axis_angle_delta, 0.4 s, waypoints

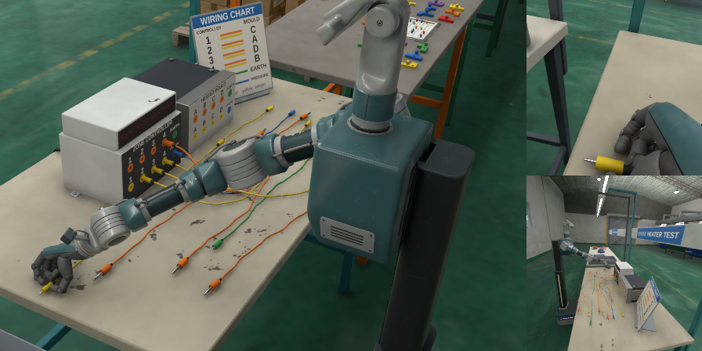R 680 182 846, 6 47 -88, 99 -14 -1, 11, tips 18 28 106, 18 65 107, 6 44 74, -10 41 66, -22 39 60. Base. Camera -223 1110 1948, 33 -78 -53, -90 -43 7

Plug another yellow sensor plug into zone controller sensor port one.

position: 0.0 0.0 -0.1; rotation: -0.55 0.78 -0.28 0.1; gripper: 0.3; thumb: 0.0 0.5 0.0; index: 0.1 -0.8 0.0; middle: 0.0 0.0 0.0; ring: 0.0 0.0 -0.1; little: 0.0 0.0 0.0
base: 0.0 0.0 0.0
